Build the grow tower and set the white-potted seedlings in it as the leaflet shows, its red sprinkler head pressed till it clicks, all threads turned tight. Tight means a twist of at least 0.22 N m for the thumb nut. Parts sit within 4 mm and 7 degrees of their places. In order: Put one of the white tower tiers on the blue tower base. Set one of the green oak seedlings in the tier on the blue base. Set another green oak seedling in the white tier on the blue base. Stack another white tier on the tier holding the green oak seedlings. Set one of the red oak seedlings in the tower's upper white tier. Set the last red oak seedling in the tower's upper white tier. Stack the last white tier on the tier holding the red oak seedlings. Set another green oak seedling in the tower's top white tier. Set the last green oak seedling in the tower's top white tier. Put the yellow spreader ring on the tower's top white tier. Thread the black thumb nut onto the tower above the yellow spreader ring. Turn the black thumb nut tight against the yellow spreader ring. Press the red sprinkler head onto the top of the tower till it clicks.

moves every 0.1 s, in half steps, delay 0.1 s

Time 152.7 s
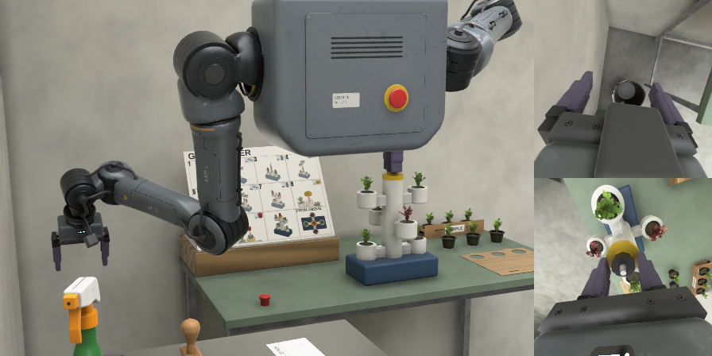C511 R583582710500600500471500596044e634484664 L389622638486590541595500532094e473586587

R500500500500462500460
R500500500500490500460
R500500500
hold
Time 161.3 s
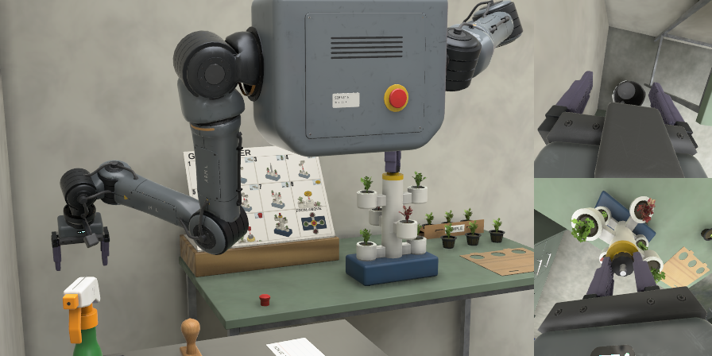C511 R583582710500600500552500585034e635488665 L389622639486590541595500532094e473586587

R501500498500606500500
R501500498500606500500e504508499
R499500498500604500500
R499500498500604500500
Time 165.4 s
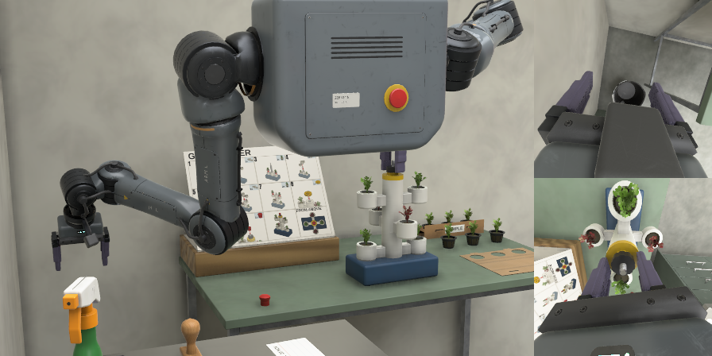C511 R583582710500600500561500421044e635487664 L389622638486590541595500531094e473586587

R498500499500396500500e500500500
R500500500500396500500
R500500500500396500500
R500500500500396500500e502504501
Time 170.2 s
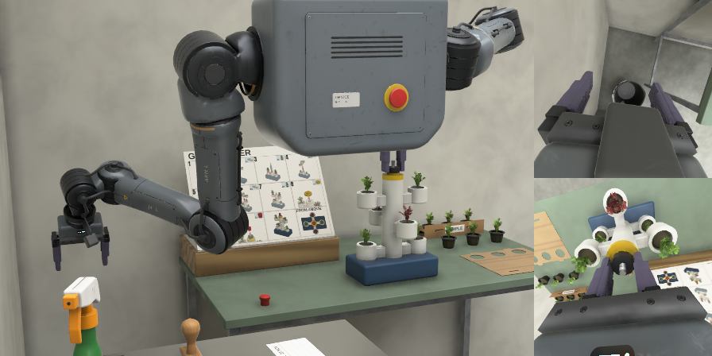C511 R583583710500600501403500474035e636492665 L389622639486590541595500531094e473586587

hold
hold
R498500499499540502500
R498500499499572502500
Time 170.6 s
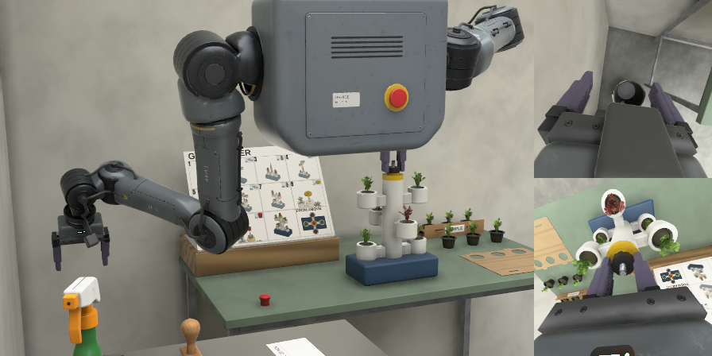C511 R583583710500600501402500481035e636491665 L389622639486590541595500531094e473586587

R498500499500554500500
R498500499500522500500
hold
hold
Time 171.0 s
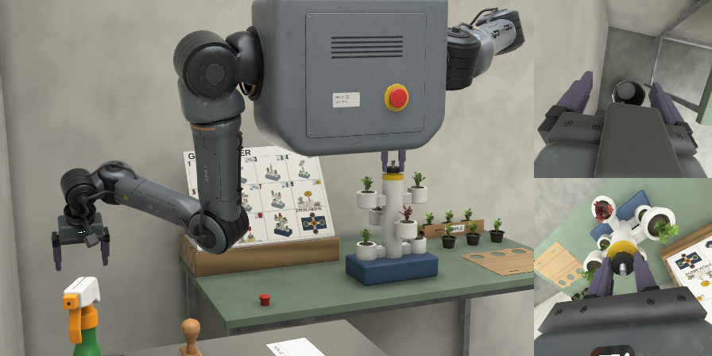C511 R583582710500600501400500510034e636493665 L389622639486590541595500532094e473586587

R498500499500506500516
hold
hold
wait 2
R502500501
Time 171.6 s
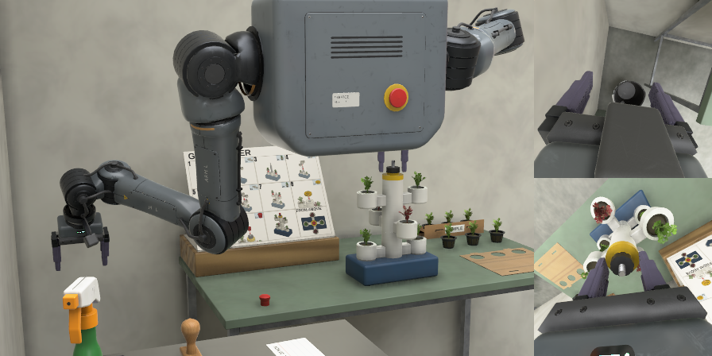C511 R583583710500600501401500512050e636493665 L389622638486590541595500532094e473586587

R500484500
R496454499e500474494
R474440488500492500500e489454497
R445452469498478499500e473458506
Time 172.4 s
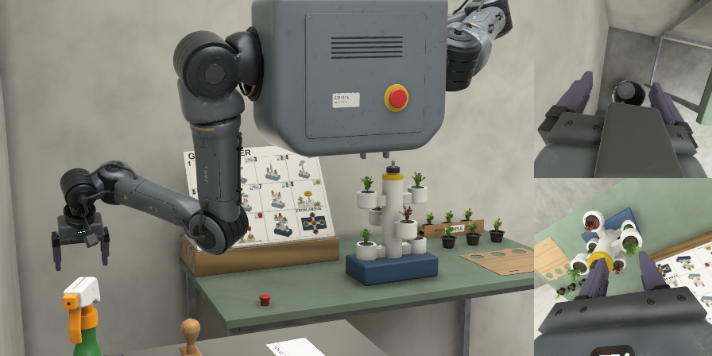C511 R567573701500600501400501491050e628484667 L389622638486590541595500532094e473586587

R407558447499466502500
R413566451500468500500
R416572452500470500500
R420576453499470502500
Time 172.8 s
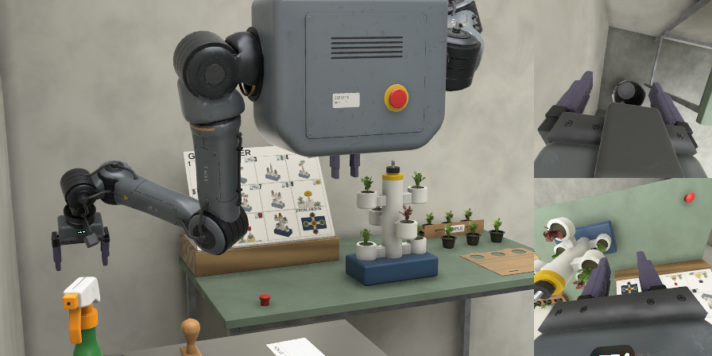C511 R546584690501600500406501465044e612487675 L389622638486590541595500532094e473586587

R422580454499470502500e410542521
R423580456500472500500e407542516
R422580455500472500500e407548510
R422580454499472502500e406554501
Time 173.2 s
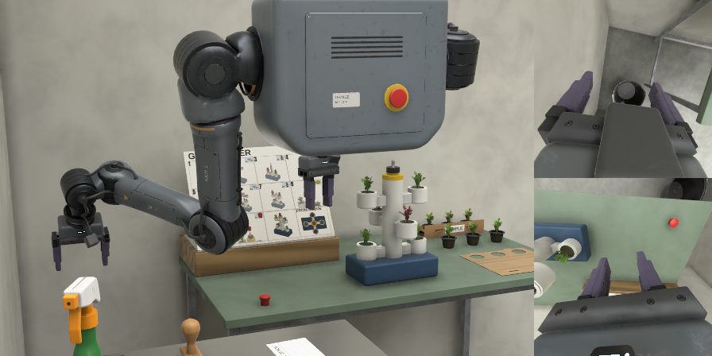C511 R529602679501600500416501445044e592496680 L389622638486590541595500531094e473586587

R422578454499470502500e407550495
R422576455500470500500
R422574455502472501500
R423572456501472502500
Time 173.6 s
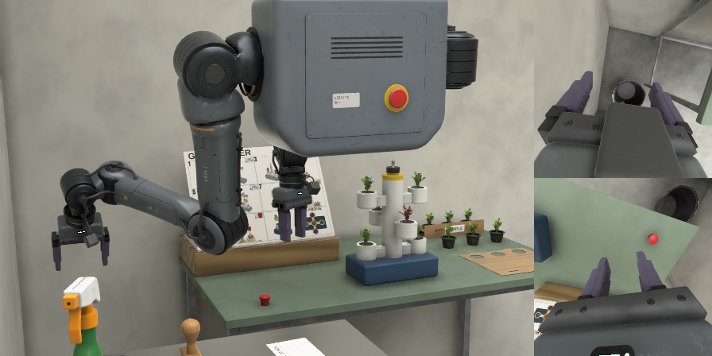C511 R511619669501600500431500428044e571508679 L389622638486590541595500532094e473586587

R434562461500476500500
R450546470500482500500e442534472
R468528482500488500500e462516480
R487512494e488504492
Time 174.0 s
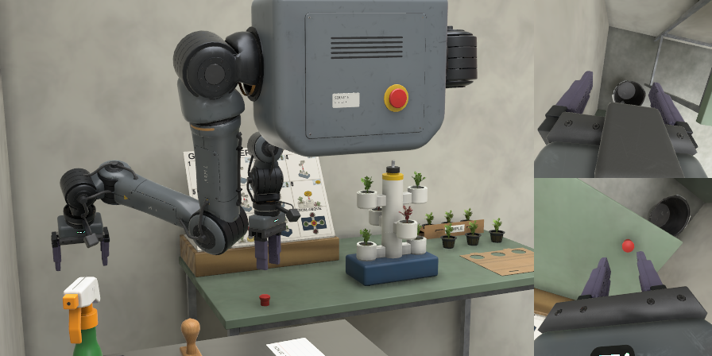C511 R497633661501600500445500417044e554519672 L389622638486590541595500532094e473586587

hold
hold
hold
R500534500e504534495
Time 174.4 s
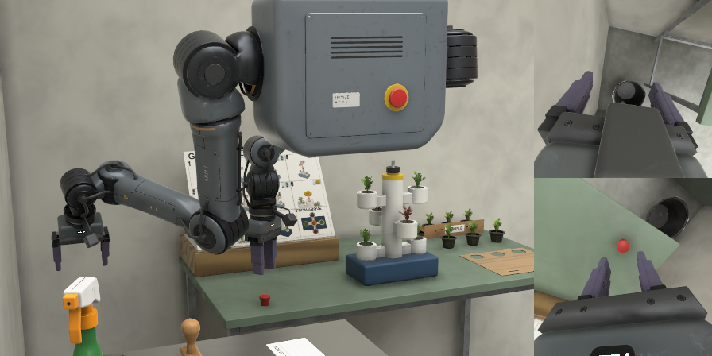C511 R495635660500600500447500415044e552519671 L389622638486590541595500531094e473586587

R502568501500498500500e502564486
R502576499e501566482
R500566500e504562480
R500552500
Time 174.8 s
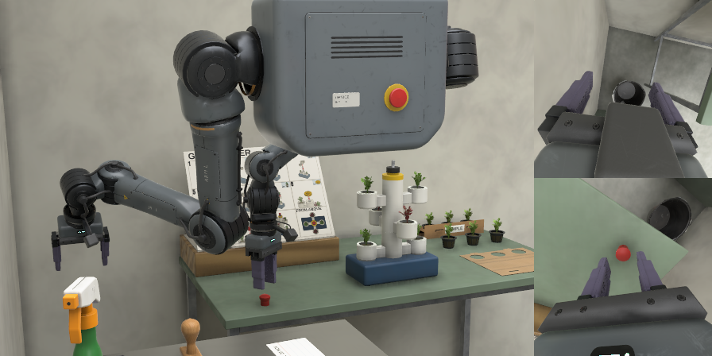C511 R495646660500600499448500415044e552530669 L389622638486590541595500531094e473586587

R500536500
R499518502
hold
hold
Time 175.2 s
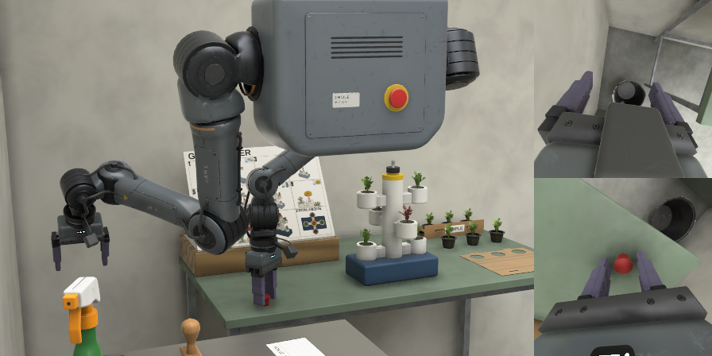C511 R495654660500600500448500415044e552537666 L389622638486590541595500532094e473586587

R500500500502500501460
R500500500502500501460
R500500500500500500460
R500500500500500500460
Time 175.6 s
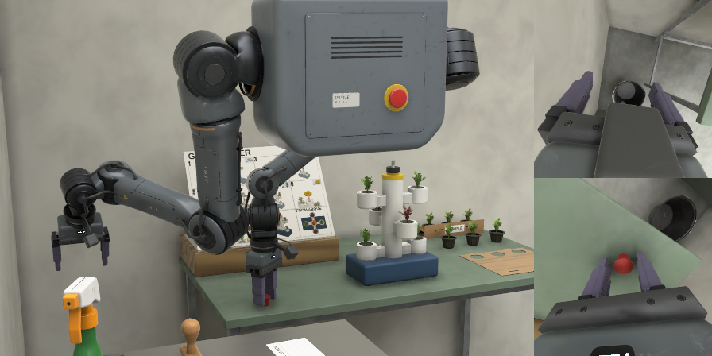C511 R495654660500600501448501415035e552537666 L389622638486590541595500531094e473586587

R500500500500500500472
hold
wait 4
R503466503
R510430507
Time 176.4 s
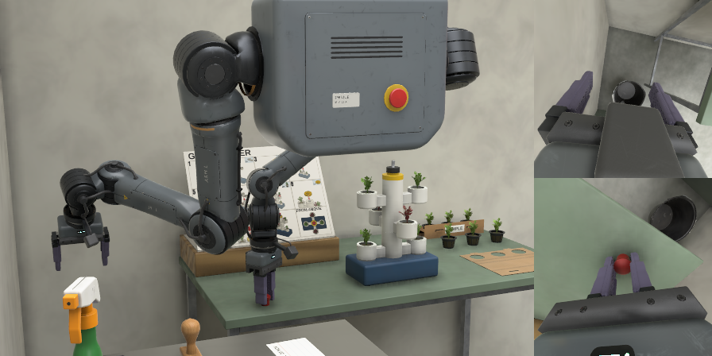C511 R495654660500600500448500415026e552537666 L389622638486590541595500532094e473586587

R529408521e542434542
R548404533e560424545
R563404542
R568408545
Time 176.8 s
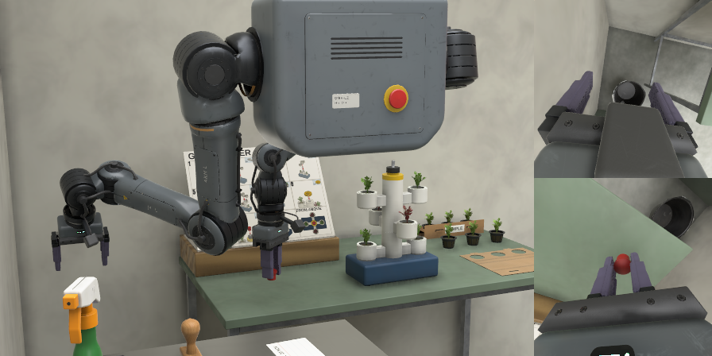C511 R503634665500600501448501415026e565520676 L389622638486590541595500532094e473587587

R569410548
R571412549e587430518
R573414549498500499500e586430511
R573416549e583438502
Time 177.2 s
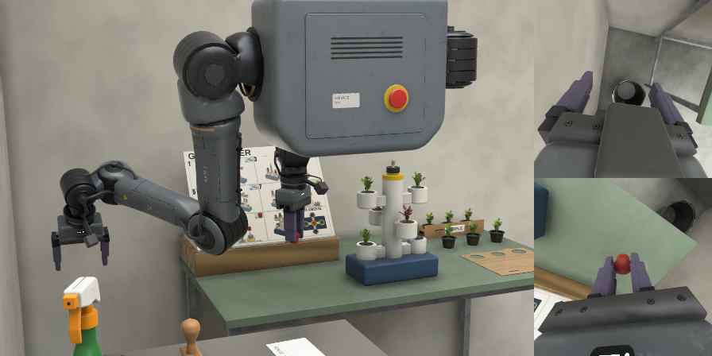C511 R517616675500600501448500415026e580509680 L389622638486590541595500531094e473586587

R573416549e581442495
R573418549e583446489
R574418552e582446483
R578420555
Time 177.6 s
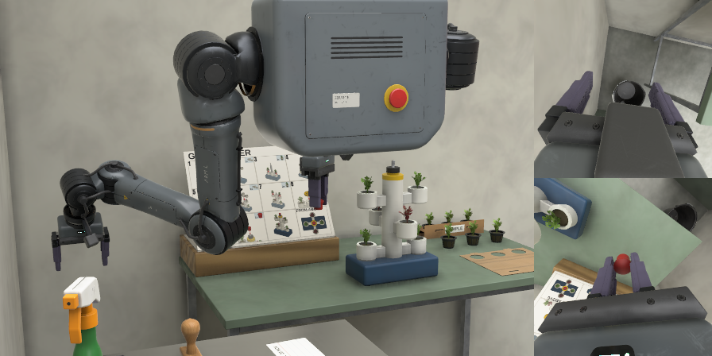C511 R533597685500600500447500415026e599496679 L389622638486590541595500531094e473586587

R581426556
R586432555
R590440556e566472470
R594448555e554460466
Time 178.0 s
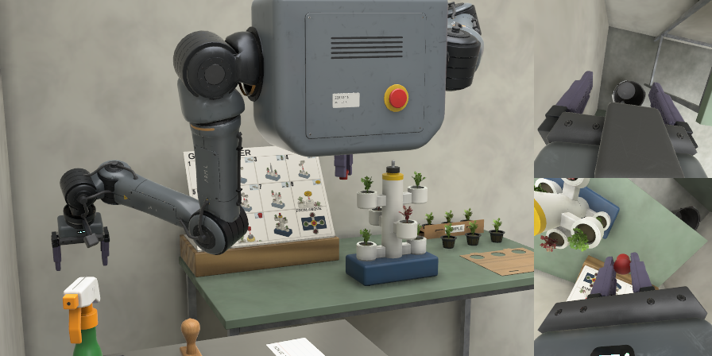C511 R553579699500600500448500415026e620486672 L389622638486590541595500531094e473586587

R595456554e548464466
R591462552e544482472
R575474541e533494481
R554482529e521496487
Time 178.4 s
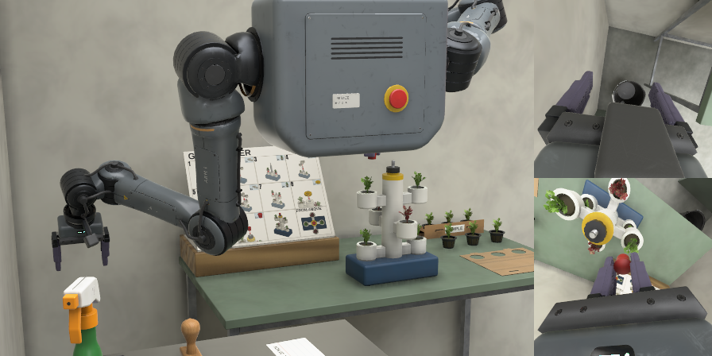C511 R571570709499600500448499415026e628481667 L389622638486590541595500532094e473587587

R528492517
hold
hold
hold
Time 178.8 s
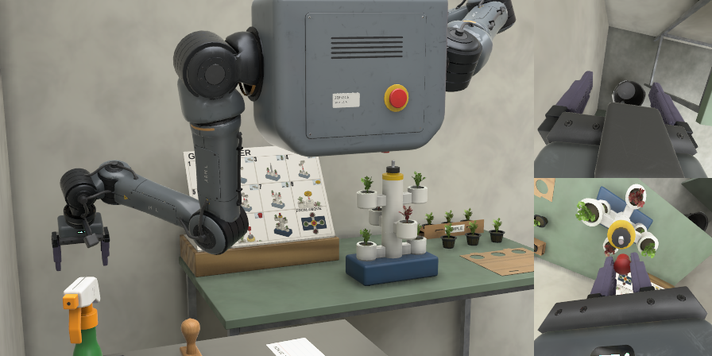C511 R579568714500600500448500415026e631481665 L389622638486590541595500531094e473586587

hold
hold
R519510487
R534522477
R529526481
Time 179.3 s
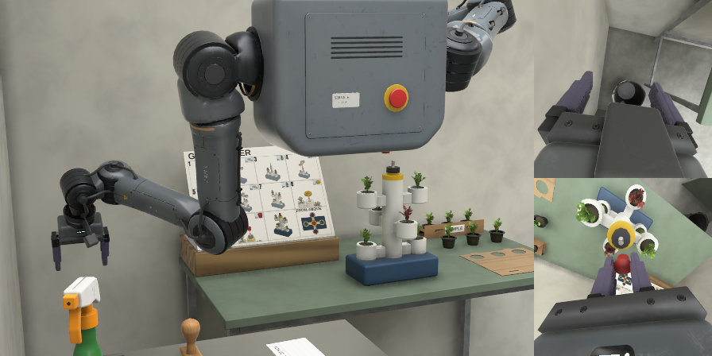C511 R580569713500600500448500415026e632481664 L388621639486590541595500532094e473586587

R510524495
R500522500
R498518499
R499518498
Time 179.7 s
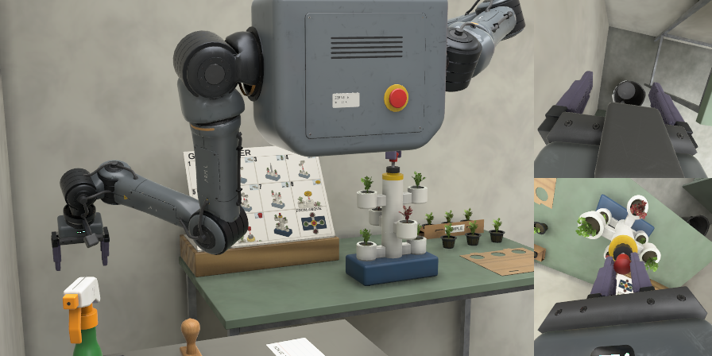C511 R584574710500600500447500415026e636484663 L389622638486590541595500532094e473586587

R499522498
R499526498
R499528496
R499524496
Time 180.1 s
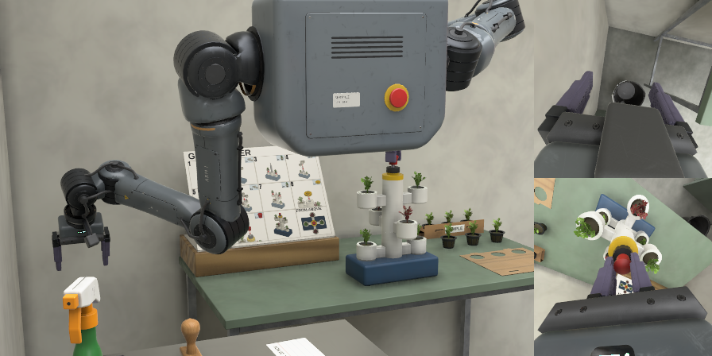C511 R584576710500600500447500415026e636485663 L389622639486590541595500531094e473586587

hold
hold
R501510498
R500500500
R500498500
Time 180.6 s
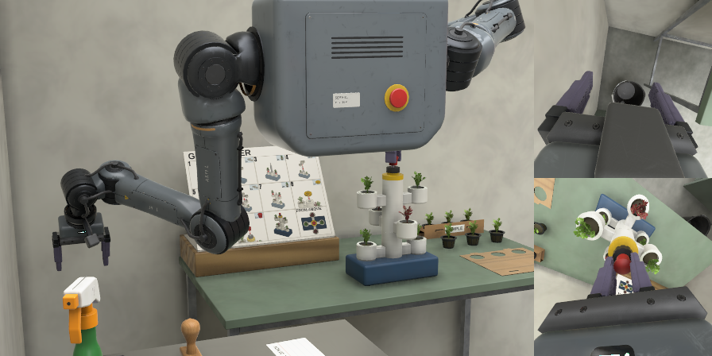C511 R584576710500600500448500415026e636485663 L389622639486590541595500531094e473586587

hold
hold
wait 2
R500498500500502500512
hold
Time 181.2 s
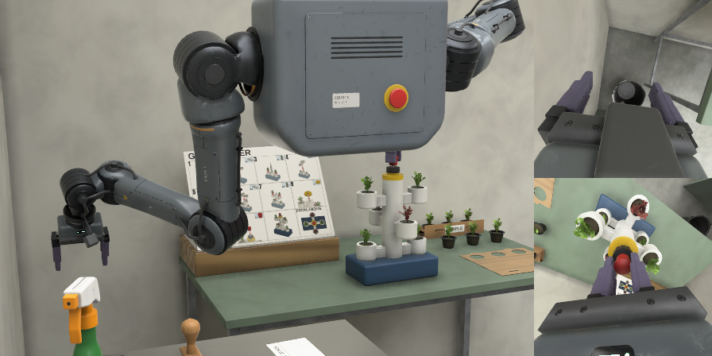C511 R584576710500600500447500415026e636486663 L389622638486590541595500532094e473586587

R500498500500500500500
hold
hold
hold
R500484500e497484497
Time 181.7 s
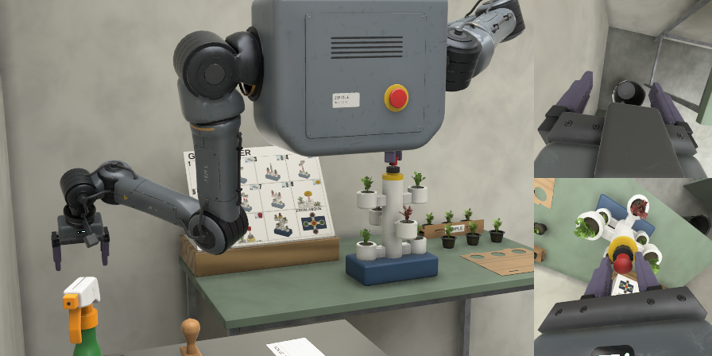C511 R583576710500600500447500415038e636485663 L389622638486590541595500531094e473586587

R500458500e500476492
R499454502
R500476500
hold
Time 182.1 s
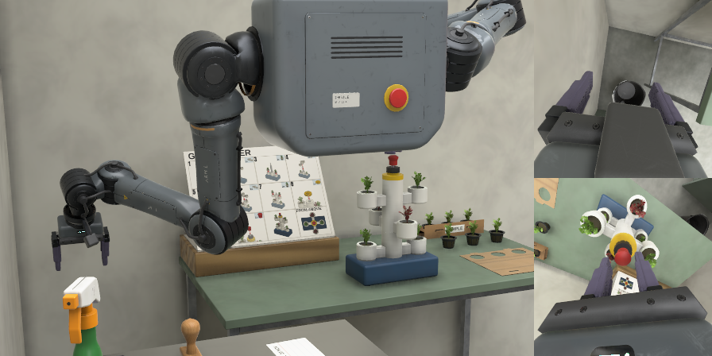C511 R583569710500600500447500415038e636482662 L389622639486590541595500531094e473586587

hold
R500502500500500500462
hold
R500500500
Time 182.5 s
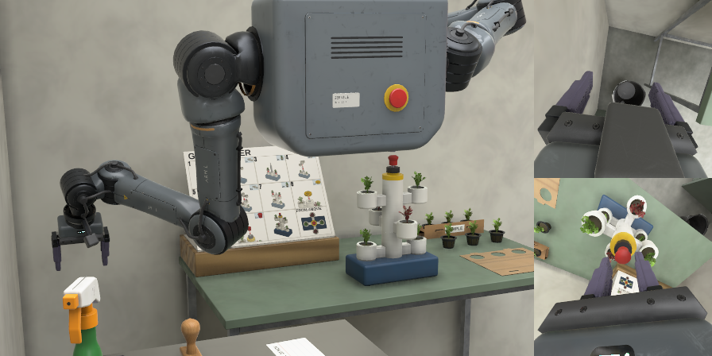C511 R583568710500600500447500415037e636482662 L389622638486590541595500531094e473586587

hold
hold
hold
R500504500
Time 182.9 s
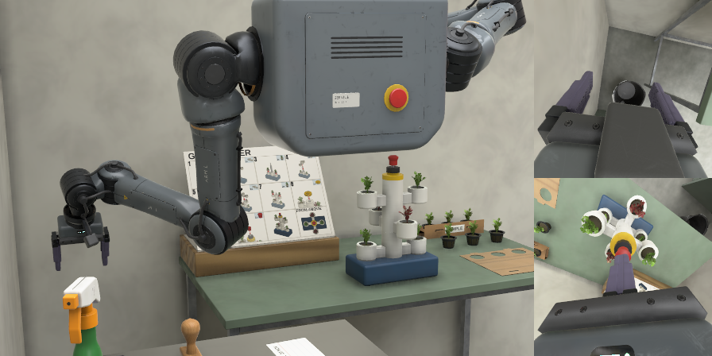C511 R583568710500600500447500415000e636482662 L389622638486590541595500531094e473586587

R500512500
R500516500
R500516500
R501516498
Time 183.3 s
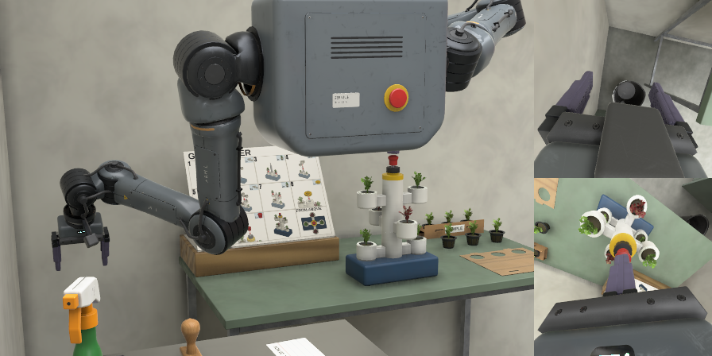C511 R583571710500600500447500415000e636483662 L389622638486590541595500532094e473586587

R499516498
R499518498
R499522496
R499528496
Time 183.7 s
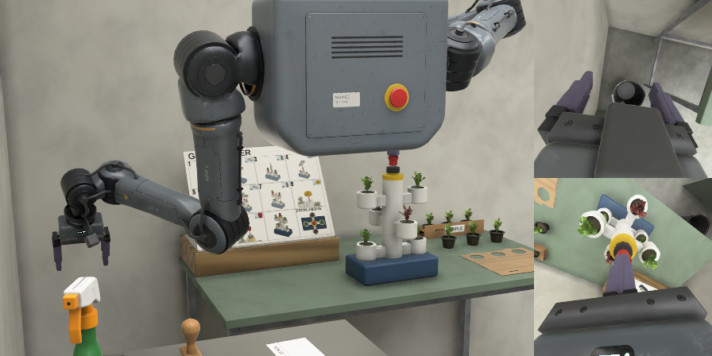C511 R583572710500600500447500415000e636483663 L389622639486590541595500531094e473586587

R499532496
R499536496
hold
hold
R498506493
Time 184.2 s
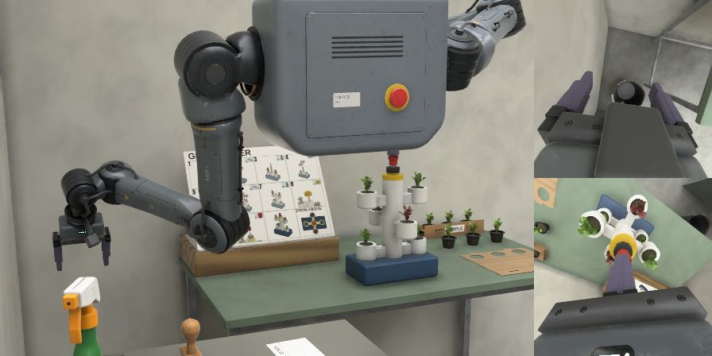C511 R583572710500600500447500415000e636483663 L389622639486590541595500531094e473586587

R500478492500500500540
R508444486500500500540e512472481
R519422479502500501540e521454467
R534434462500500500540e539468455
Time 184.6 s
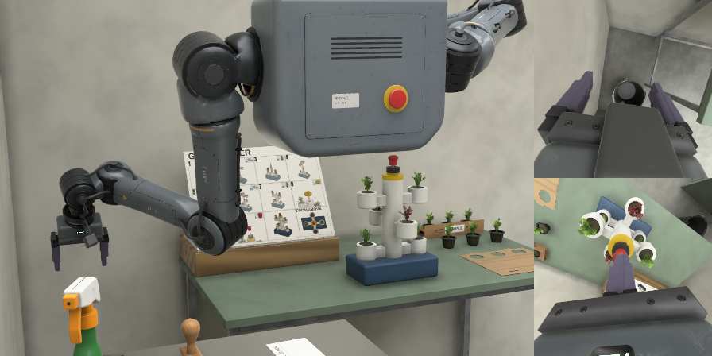C511 R585564708500600500447500415000e638478659 L389622638486590541595500532094e473586587

R546454451500500500540e550490450
R547472454498500499540e547496454
R538484465498500499526e532492464
R522494482e517494478
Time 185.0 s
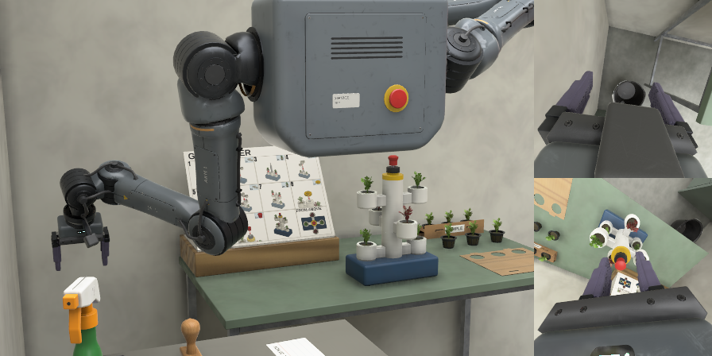C511 R593555699500600500447500415048e646477651 L389622638486590541595500532094e473586587

hold
R500500500
hold
hold
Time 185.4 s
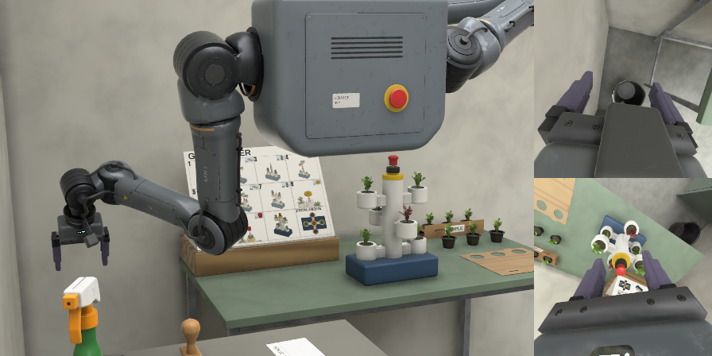C511 R596554697500600500447500415059e649476648 L389622638486590541595500532094e473586587

hold
hold
hold
hold
